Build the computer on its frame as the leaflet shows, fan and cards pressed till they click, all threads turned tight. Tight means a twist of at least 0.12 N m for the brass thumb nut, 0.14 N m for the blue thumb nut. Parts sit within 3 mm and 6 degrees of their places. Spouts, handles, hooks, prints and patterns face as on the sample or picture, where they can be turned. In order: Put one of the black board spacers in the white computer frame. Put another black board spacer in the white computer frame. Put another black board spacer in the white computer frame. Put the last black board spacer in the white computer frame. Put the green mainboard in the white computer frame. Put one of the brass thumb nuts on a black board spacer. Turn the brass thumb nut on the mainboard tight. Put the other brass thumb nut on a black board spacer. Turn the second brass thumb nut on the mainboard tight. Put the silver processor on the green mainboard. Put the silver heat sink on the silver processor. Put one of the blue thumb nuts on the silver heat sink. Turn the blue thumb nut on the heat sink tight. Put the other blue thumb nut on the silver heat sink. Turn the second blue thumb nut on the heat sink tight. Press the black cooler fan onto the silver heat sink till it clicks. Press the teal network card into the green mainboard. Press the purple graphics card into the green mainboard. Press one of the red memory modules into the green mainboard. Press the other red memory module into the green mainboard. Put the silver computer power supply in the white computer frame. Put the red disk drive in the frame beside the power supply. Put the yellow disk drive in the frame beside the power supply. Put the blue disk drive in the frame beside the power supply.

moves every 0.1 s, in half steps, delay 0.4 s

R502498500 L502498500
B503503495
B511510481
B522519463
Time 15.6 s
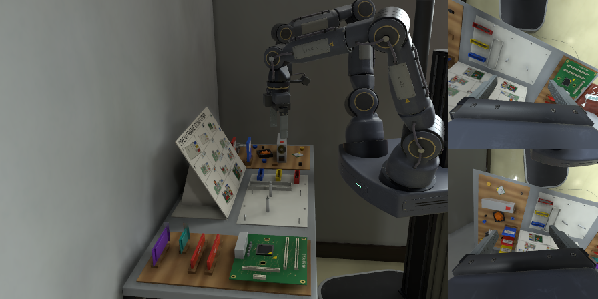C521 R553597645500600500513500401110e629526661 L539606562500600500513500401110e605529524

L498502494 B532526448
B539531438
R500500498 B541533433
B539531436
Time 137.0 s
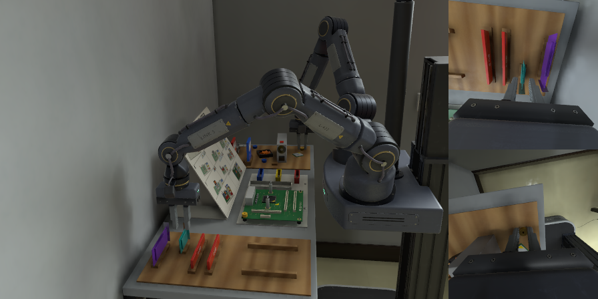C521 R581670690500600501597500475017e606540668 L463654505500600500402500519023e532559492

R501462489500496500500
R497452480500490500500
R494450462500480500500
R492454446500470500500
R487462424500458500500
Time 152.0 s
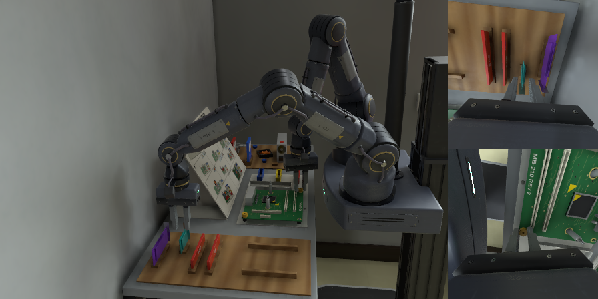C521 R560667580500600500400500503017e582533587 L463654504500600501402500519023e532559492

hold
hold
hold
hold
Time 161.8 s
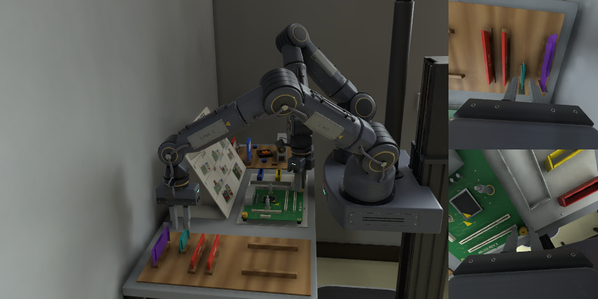C521 R560666580500600501549499587023e560543624 L463654504500600501402500519023e532558492

R500500500500422500494
R503498501500456500500
R503498501500482500500
hold
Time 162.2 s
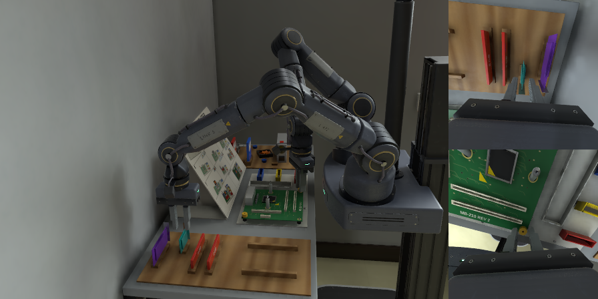C521 R560666580500600501471499596023e557547629 L463654504500600501402500519023e532558492

R502500499498506501500
R503500501498530501494
R503500501500558500500
R503500501500586500494
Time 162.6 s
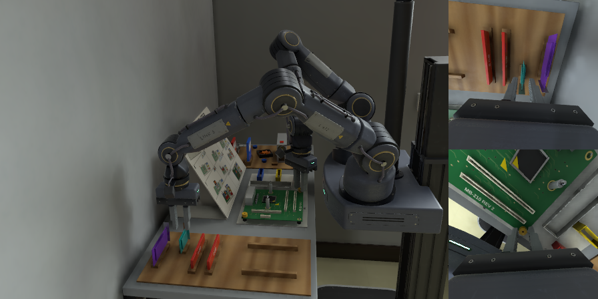C521 R560666580500600500446500584017e555549632 L463654504500600501402500519023e532558492

R503500501501606502500
R503500501501614502500
R503500501500616500500
R503500501500614500500
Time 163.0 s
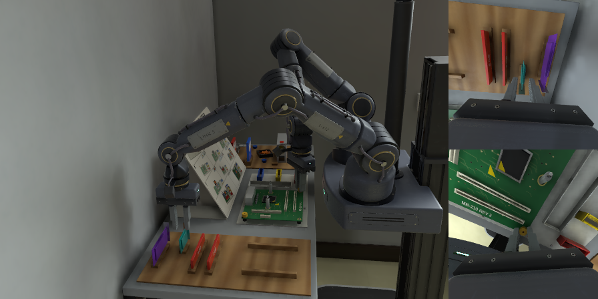C521 R560666580500600500471500596016e556548631 L463654504500600501402500519023e532558492

R503500501500616500500
R503500501500616500500
R503500501500616500500
R503500501500616500500e516486471
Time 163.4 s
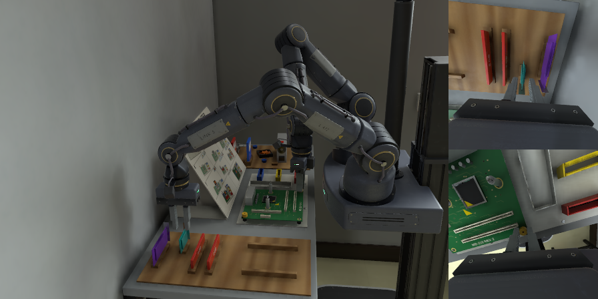C521 R560666580499600500550500587016e559543625 L463654504500600501402500519023e532558492

R503498501501616502500
R503498501501614502500
R503498501500614500500
R503498501500614500500
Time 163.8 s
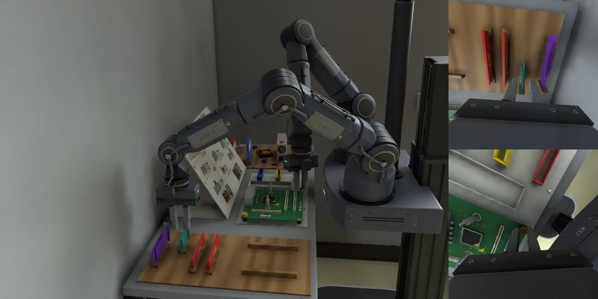C521 R560666580500600501598500521016e563539618 L463654504500600501402500519023e532558492

R503498501500612500500
R503498501500614500500
R503498501500614500500
R503498501501616502500
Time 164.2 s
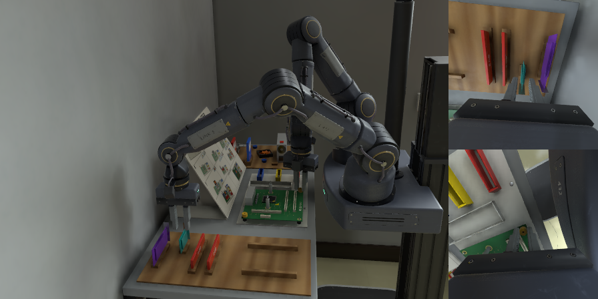C521 R560666580500600501581500442016e568536611 L463654504500600501402500519023e532558492

R503498501501614502500
R503498501500616500500
R503498501500614500500
R503498501500614500500
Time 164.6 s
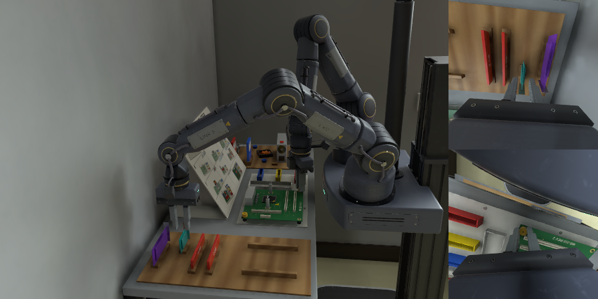C521 R560666580501600500513500401016e572534604 L463654504500600501402500519023e532558492

R503498501500616500500
R503498501500614500500
R503498501500610500500e518500473
R503498501500596500500
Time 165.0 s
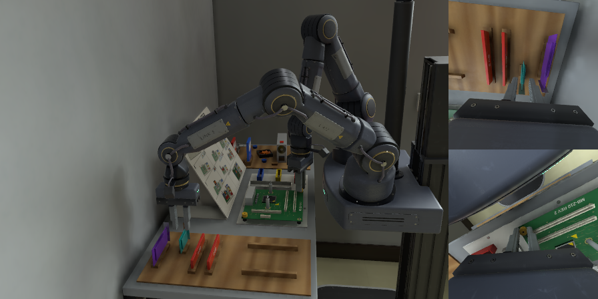C521 R560666580501600500435500424016e577533596 L463654504500600501402500519023e532558492

R503498501500576500510
R503498501502542499507
R503498501502514499500
hold
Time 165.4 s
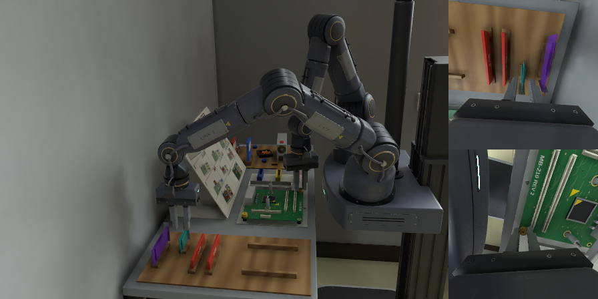C521 R560666580500600499400500495016e581533590 L463654504500600501402500519023e532558492

hold
hold
hold
hold
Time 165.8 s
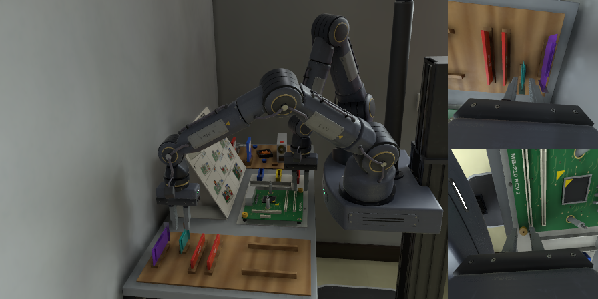C521 R560666580501600500402501522026e583533586 L463654504500600501402500519023e532558492

hold
R503500501499482503500
R503500501498460501500
R503498501500430500500
R501498502500404500500
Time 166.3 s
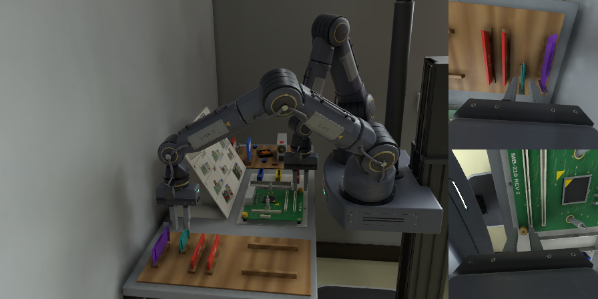C521 R560666580501600500402501521023e583533586 L463654504500600501402500519023e532558492

R501500502500392500500e475500534
R501500502500392500500
R503500501500388500500
R503498501500390500500
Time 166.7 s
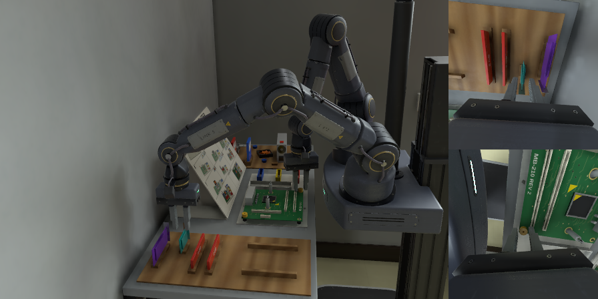C521 R560666580500600500401500484023e582533589 L463654504500600501402500519023e532558492

R503498501500388500500
R503500501500388500500
R503500501500390500500
R501500502500392500500
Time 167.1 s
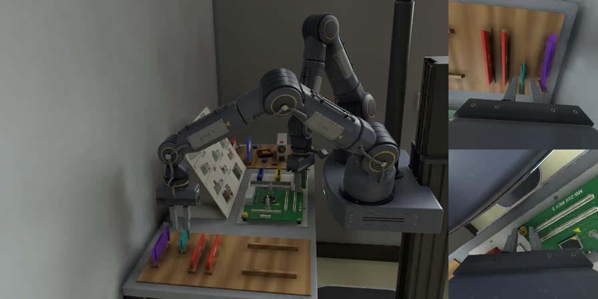C521 R560666580500600500441500419023e578533595 L463654504500600501402500519023e532558492

R501500502502392499500e472512541
R503500501502392499500
R503498501499392498500
R503498501499390498500
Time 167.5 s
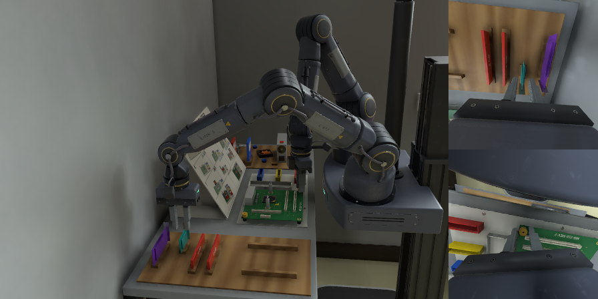C521 R560666580500600500518500402023e574533601 L463654504500600501402500519023e532558492

R501500502500390500500
R503500501500388500500
R503500501500390500500
R503500501500388500500
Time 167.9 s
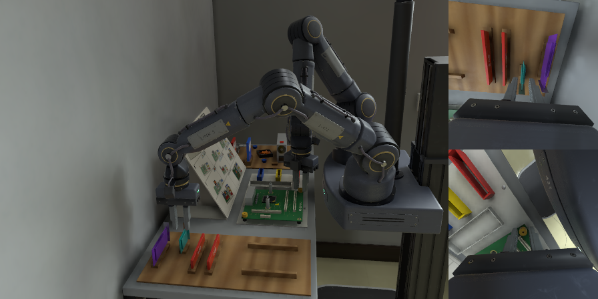C521 R560666580501600501582500443023e568536610 L463654504500600501402500519023e532559492

R503500501500390500500
R503500501500388500500
R502500499500390500500
R502500499499394498500
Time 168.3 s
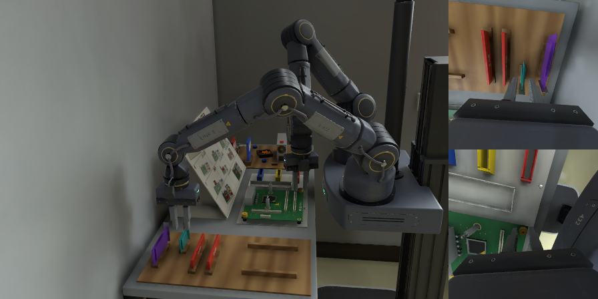C521 R560666580500600501598500519023e564539617 L463654504500600501402500519023e532558492

R501498502500416500500
R501498502500442500494
R502500499500470500500
hold
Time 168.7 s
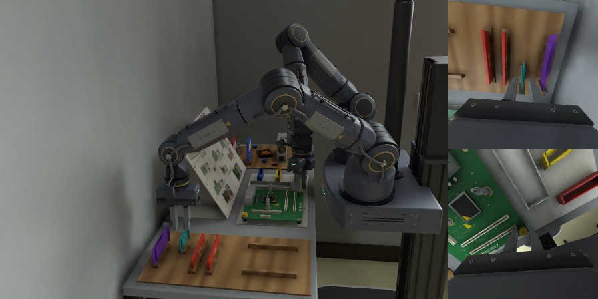C521 R560666580499600501555500584023e560543624 L463654504500600501402500519023e532558492

R503500501500500500494
R503498501500506500500
R503498501500526500494
R503498501500552500500
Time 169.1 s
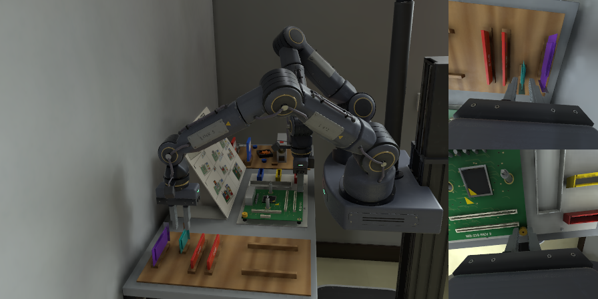C521 R560666580500600501521499598017e558545627 L463654504500600501402500519023e532558492

R503498501500582500500
R503498501501604502500
R503498501501614502500
R503498501501614502500
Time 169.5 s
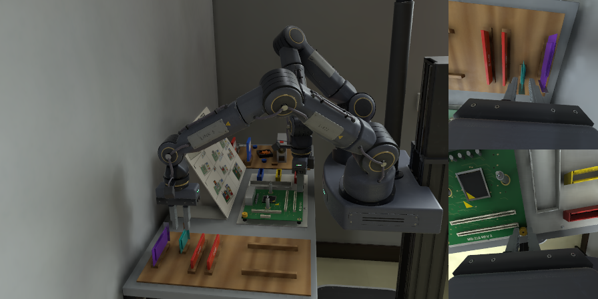C521 R560666580500600501532499595016e558545627 L463654504500600501402500519023e532558492

R503498501500618500500
R503498501500616500500
R503498501501616502500
R503498501501614502500
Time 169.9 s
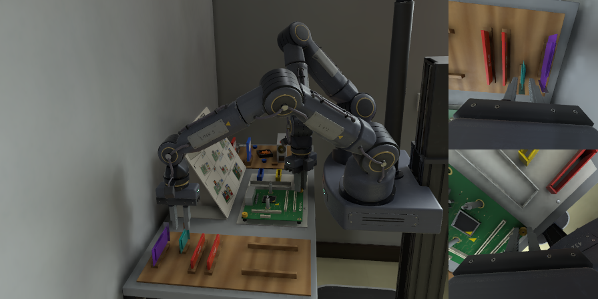C521 R560666580500600501588500548016e561541621 L463654504500600501402500519023e532558492

R503498501501614502500
R503498501501616502500
R503498501501614502500
R503498501500614500500
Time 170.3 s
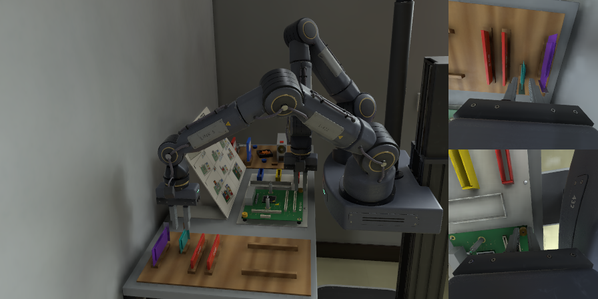C521 R560667580500600501595500468016e566538614 L463654504500600501402500519023e532558492

R503498501500614500500
R503498501501610502500
R503498501501594502500
R503498501501572502500
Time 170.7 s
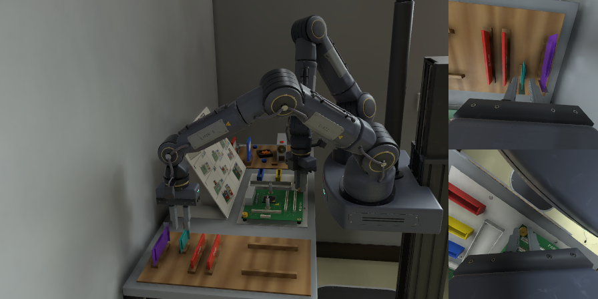C521 R560667580501600501539501408016e571535606 L463654504500600501402500519023e532559492

R501498502500540500500
hold
hold
R501498502500544500500
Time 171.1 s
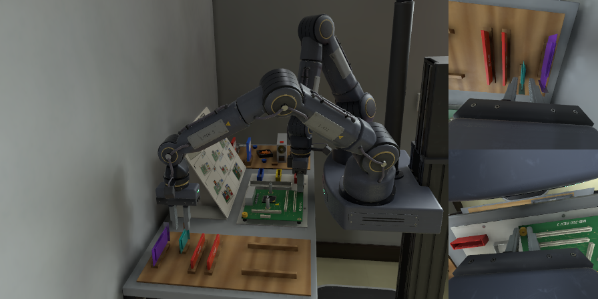C521 R560667580501600501469501405016e575533599 L463654504500600501402500519023e532559492

R501498502501582502500
R503498501501566502500
R503498501501528502500
R503498501500506500500
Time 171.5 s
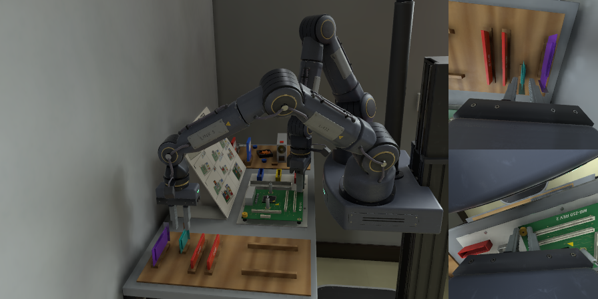C521 R560667580501600500456501410016e576533598 L463654504500600501402500519023e532559492

hold
R503498501500502500510
R503498501500502500509
hold
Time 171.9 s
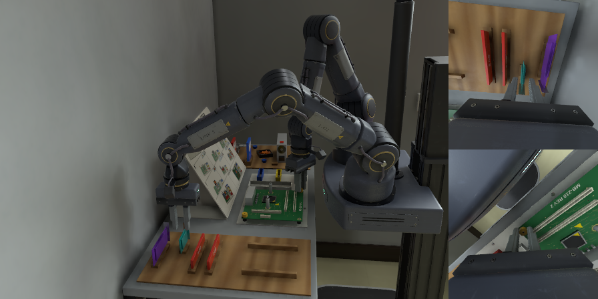C521 R560667580500600501426501432017e578533594 L463654504500600501402500519023e532559492

R503500501
hold
hold
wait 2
R501488502e502494518
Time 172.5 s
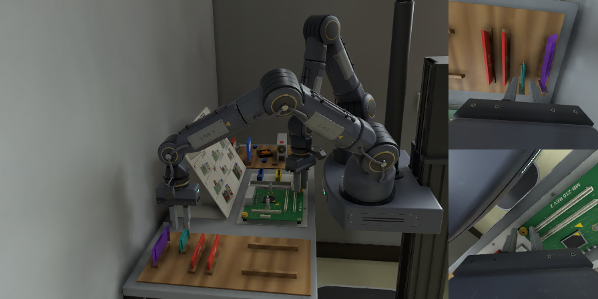C521 R560667580500600501426501433026e578533594 L463654504500600501402500519023e532558492

R501474504498498501500e512484530
R504460511498496501500e527476542
R506454523500492500522
R509454546500484500500
R512458566500478500500
R515466588500470500500
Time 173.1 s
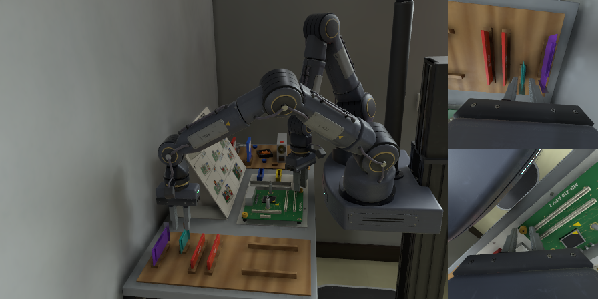C521 R560664580500600500426500433026e579531597 L463654504500600501402500519023e532558492

R518474604500464500500
R521484611500462500500
R522488615503460501500
R521492613503460501500
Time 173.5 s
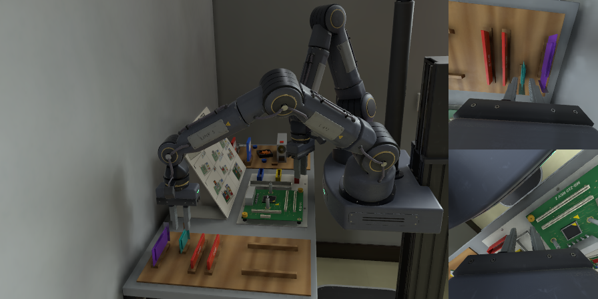C521 R561655588500600500433500425035e588526610 L463654504500600501402500519023e532558492

R521492611502460499500
R519492612500460500500
R517490614500460500500
R519490612503462501500
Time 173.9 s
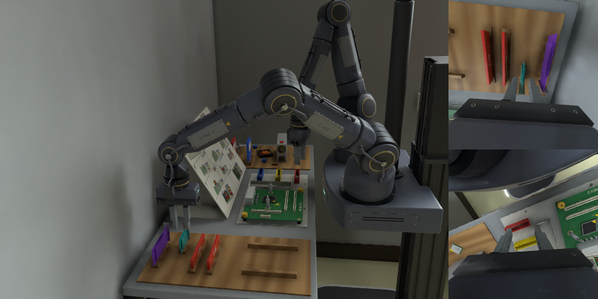C521 R565651611500600499456499410048e598524630 L463654505500600501402500519023e532558492

R519490614503460501500
R519492614502460499500
R518496616502460499500
R515506609502462499500
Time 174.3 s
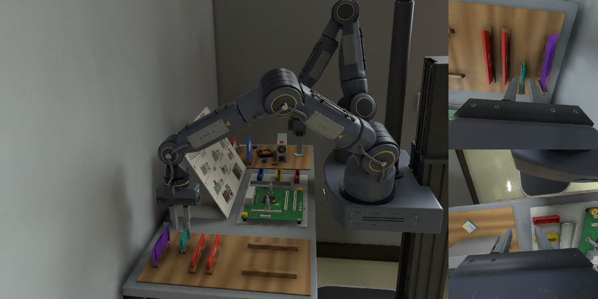C521 R569649634500600499483499401048e611525642 L463654505500600501402500519023e532558492

R515516602502464499500
R514526578500472500500
R511534558501480502500
R505544534503488501500
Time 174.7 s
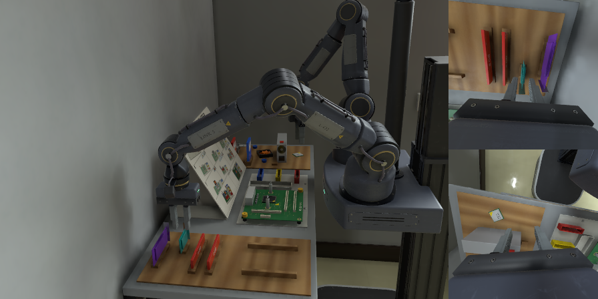C521 R573648657500600499511499401048e617526644 L463654505500600501402500519023e532558492

R503550520502492499500
R503544508
R503534501
R501524497
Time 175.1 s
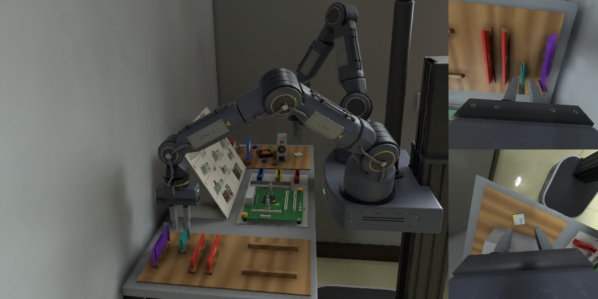C521 R575653674500600499531499405048e607528648 L463654505500600501402500519023e532558492

R501514497
hold
hold
hold
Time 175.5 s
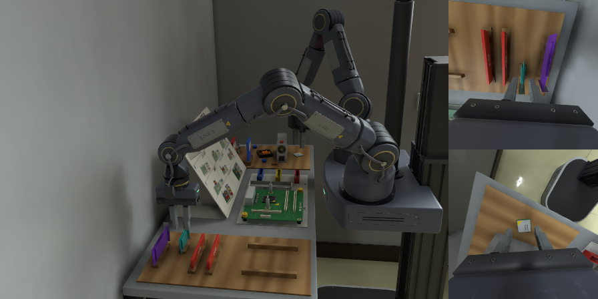C521 R575662677500600499535499406048e597532653 L463654505500600500402500519023e532558492

hold
hold
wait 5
R502510499
R504520499503500501500
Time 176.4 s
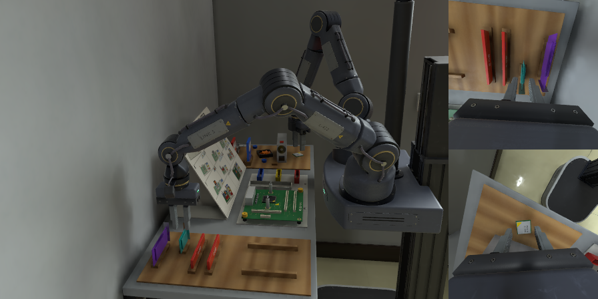C521 R575664676500600499534499406048e596533654 L463654505500600500402500519023e532558492

R504528499
R504528499
R502522499
R502512499
R500504500
hold
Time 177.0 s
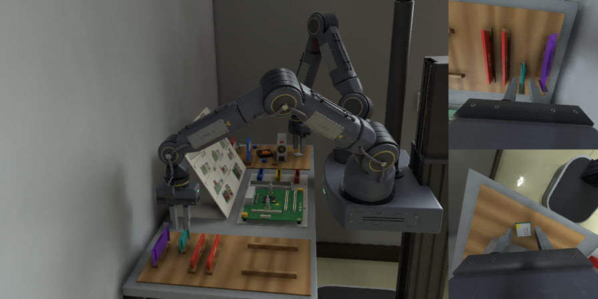C521 R576668676500600500534500406048e593535656 L463654505500600501402500519023e532558492

hold
R502498499500502500495
hold
hold
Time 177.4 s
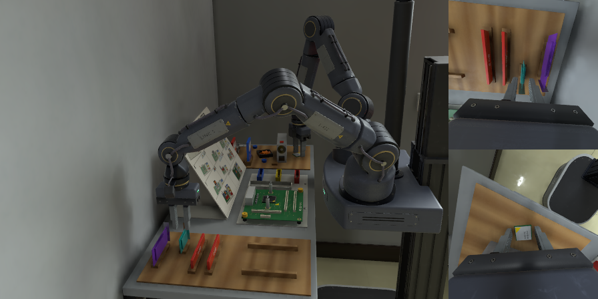C521 R576671676500600500534500406048e590537659 L463654505500600501402500519023e532558492

hold
R502500499500498500495
R502500499500498500495
R502500499500500500495
R502498499500500500495
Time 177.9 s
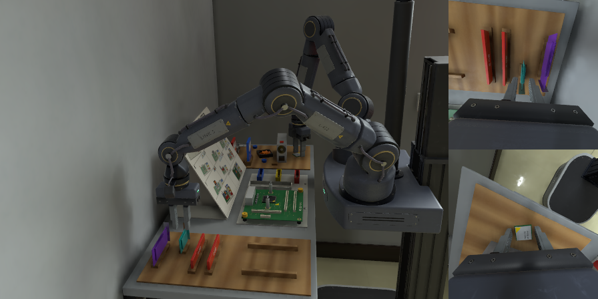C521 R576671676500600500534500406045e590537659 L463654505500600500402500519023e532558492

R502498499500500500495
hold
R500500500501500502495
hold
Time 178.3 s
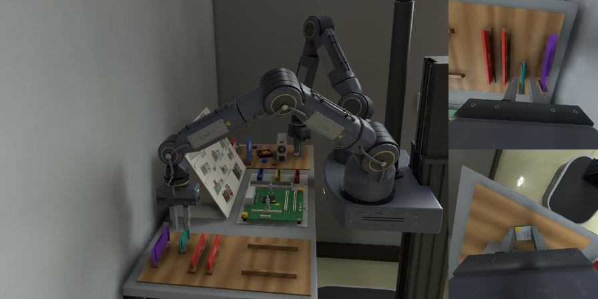C521 R576671676500600500534500406035e590537659 L463654505500600500402500519023e532558492

R502498499500500500504
hold
hold
R502488499
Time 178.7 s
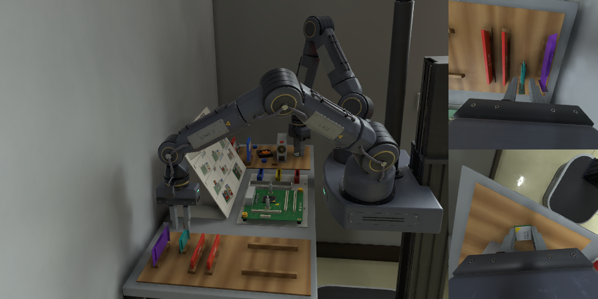C521 R576671676500600501534501406033e590537659 L463654505500600500402500519023e532558492

R501474497500502500500
R501458489500506500500
R499450477500512500500
R494448458500520500500
R490454438500532500500
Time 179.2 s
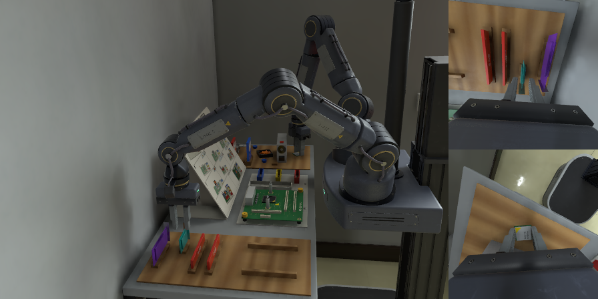C521 R576670676500600500534500406033e591537658 L463654505500600500402500519023e532558492

R485462417498542501500
R483470398498550501500e522476446
R481476388500556500500
R481480386500558500500
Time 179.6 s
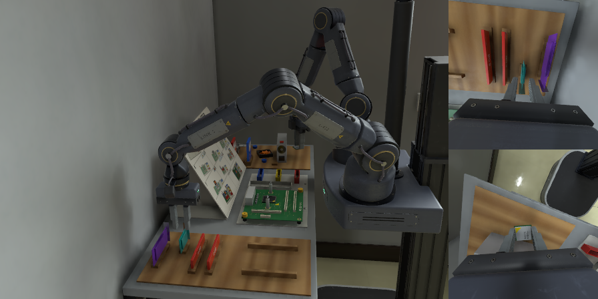C521 R575660670500600501523501403033e598530650 L463654505500600500402500519023e532558492

R476482386498560501500
R474482386498560501500
R469482390498558501500
R464482388498558501500
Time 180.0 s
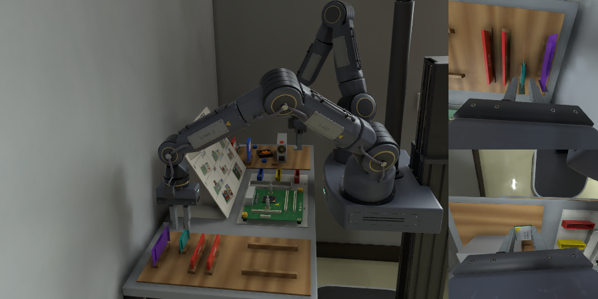C521 R571654650500600501487501401033e603525639 L463654505500600501402500519023e532558492

R461484391498558501500
R455482393498560501500
R452482394496560501500
R445482394497558503500
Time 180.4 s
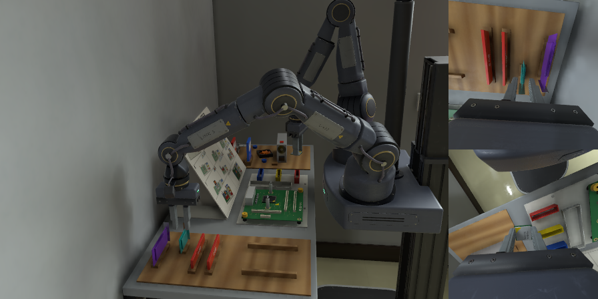C521 R565651626501600501447501415033e601523625 L463654505500600501402500519023e532558492

R442484397499558503500
R439484400498558501500
R438486403496558501500
R436488403496556501500e485538410
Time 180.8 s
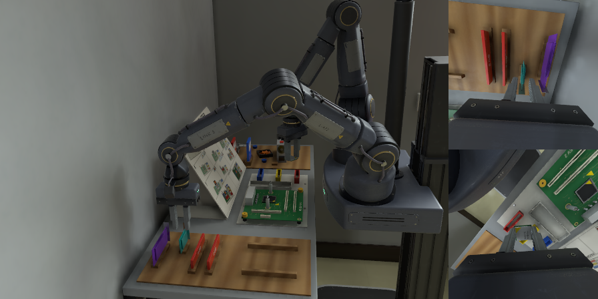C521 R556647605500600501417501444033e599523607 L463654504500600501402500519023e532558492

R440498410498552501500
R445510419498548501500
R460522438498538501500
R473534456498528501500
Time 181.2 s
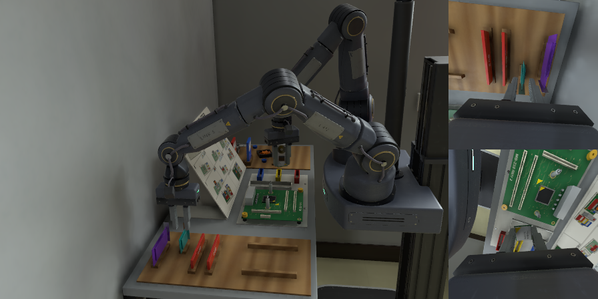C521 R543644584500600500401500483033e597528588 L463654504500600501402500519023e532558492

R483544476498516501500
R492550488498508501500
R499544496
R500536500
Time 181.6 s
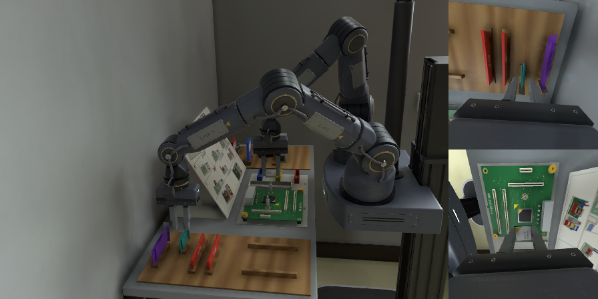C521 R533647569500600500401500514033e593537572 L463654504500600501402500519023e532558492

R501524502501500502500
R503512501
R504504501
hold
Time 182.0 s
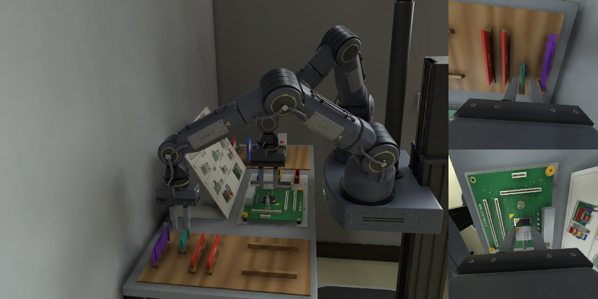C521 R531657566500600499402500519033e587542567 L463654504500600501402500519023e532558492

hold
hold
hold
hold
